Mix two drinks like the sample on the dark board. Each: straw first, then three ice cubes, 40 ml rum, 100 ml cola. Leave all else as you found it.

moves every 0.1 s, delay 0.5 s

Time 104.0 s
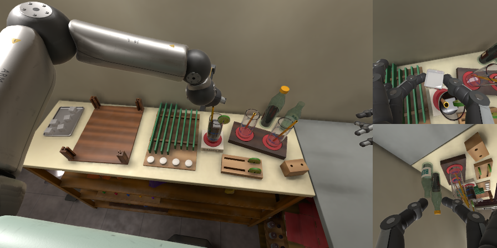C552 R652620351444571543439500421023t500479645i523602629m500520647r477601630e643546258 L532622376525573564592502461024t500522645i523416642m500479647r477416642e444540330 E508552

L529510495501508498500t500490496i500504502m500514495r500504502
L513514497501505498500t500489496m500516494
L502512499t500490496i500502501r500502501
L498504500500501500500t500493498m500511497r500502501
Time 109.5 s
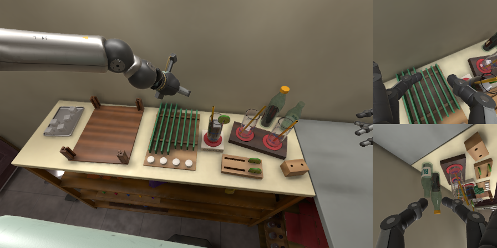C552 R653620351444571543439500421023t500479645i523602629m500520647r477601630e643546258 L487618385538572558584501445043t500531645i523402633m500470647r477398629e395539314 E508552

L434509515501488501500
L435510514501488502500e486507484
L435512514501488502500e489505486
L435513514501488501500e491507489
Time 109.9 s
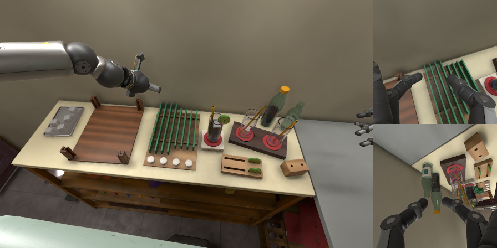C552 R653620351444571543439500421023t500479645i523602629m500520647r477601630e643546258 L459621391528572563590502457043t500531645i523402633m500470647r477398629e381542303 E508552

L436514513500488501500e493507490
L436515512500488501500e496506495
L436517512501488501500
L437519512501489501500
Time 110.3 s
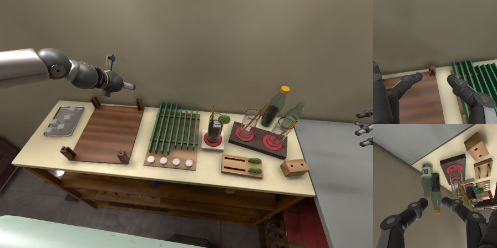C552 R653620351444571543439500421023t500479645i523602629m500520647r477601630e644546258 L427626399513572568597505476043t500531645i523402633m500470647r477398629e374545294 E508552

L436522510501490502500
L439523509501494501500
L438526508500497501500
L439530506500498500500
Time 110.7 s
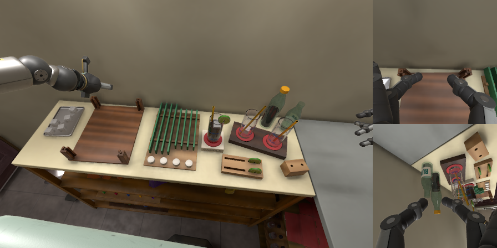C552 R653620351444571543439500421023t500479645i523602629m500520647r477601630e644546258 L403632403502572570599506491043t500531645i523402633m500470647r477398629e371548290 E508552

L442534504
L451536501
L459537498
L474531497
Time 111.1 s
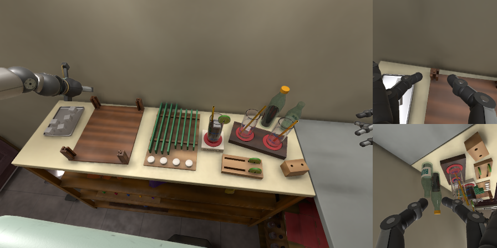C552 R653620351444571543439500421023t500479645i523602629m500520647r477601630e644546258 L375643408494572570600507501043t500531645i523402633m500470647r477398629e372553291 E508552

L487525497
L496513498
hold
hold
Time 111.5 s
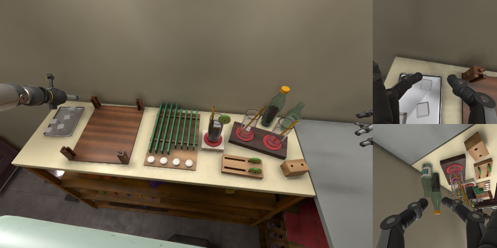C552 R653620351444571543439500421023t500479645i523602629m500520647r477601630e644546258 L353659409494572569600507502043t500531645i523402633m500470647r477397629e377564297 E508552

hold
hold
hold
L501499499
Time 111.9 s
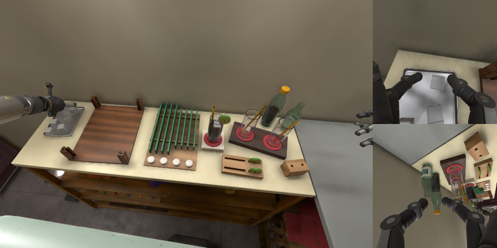C552 R653620351444571543439500421023t500479645i523602629m500520647r477601630e644546258 L350666408493571570600507502043t500531645i523402633m500470647r477397629e380570299 E508552

L502499498
hold
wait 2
L501510498500502500500
L503521498500504500500
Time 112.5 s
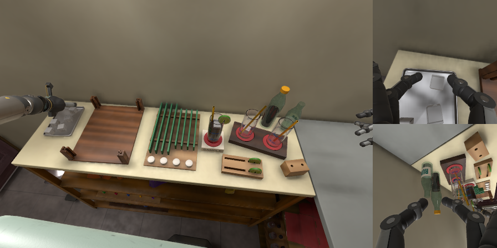C552 R653620351444571543439500421023t500479645i523602629m500520647r477601630e644546258 L350666408493571570600507502043t500531645i523402633m500470647r477397629e380570299 E508552

L503524498500503500500
L501519498
L500510498
hold
hold
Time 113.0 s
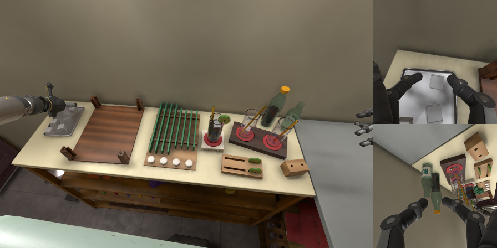C552 R653620351444571543439500421023t500479645i523602629m500520647r477601630e644546258 L351669408495572570600507500043t500531645i523402633m500470647r477397629e383574300 E508552

hold
hold
hold
Lt500496500m500504500
